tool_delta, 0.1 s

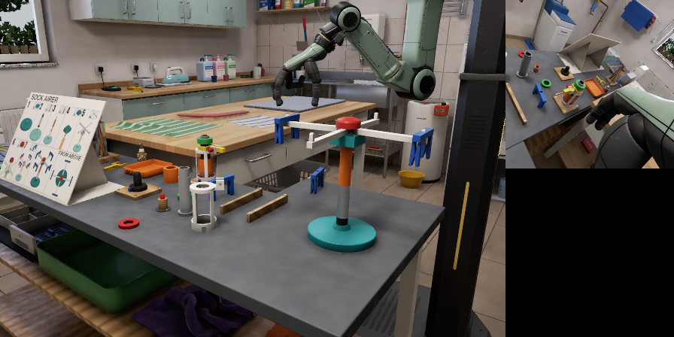R 131 146 1195, 0 100 0, -98 0 20, 84, tips 19 7 149, 30 109 150, 8 110 150, -13 48 80. Base. Camera 402, 0 28 96, 100 0 0

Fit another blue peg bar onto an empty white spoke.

R518475537500500507481t500511500i500490500m500489500r500501499 B500500500
